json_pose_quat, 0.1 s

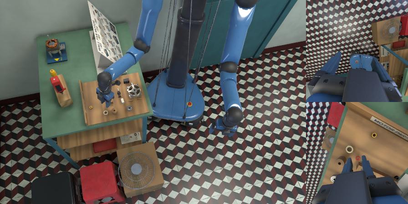R 489 -431 64, 14 -8 -99, -51 -86 0, 31. L 595 231 141, 0 0 -100, 0 -100 0, 94. Base. Camera 1103 -108 1356, -46 -3 -89, -15 99 4
{"right": {"position": [0.489, -0.431, 0.064], "rotation": [0.019, 0.961, -0.264, 0.076], "gripper": 0.031}, "left": {"position": [0.595, 0.231, 0.141], "rotation": [0.000, -1.000, 0.000, 0.000], "gripper": 0.094}, "base": [0.000, 0.000, 0.000]}

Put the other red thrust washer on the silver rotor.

{"right": {"position": [0.488, -0.431, 0.060]}, "left": {"position": [0.594, 0.231, 0.142]}}
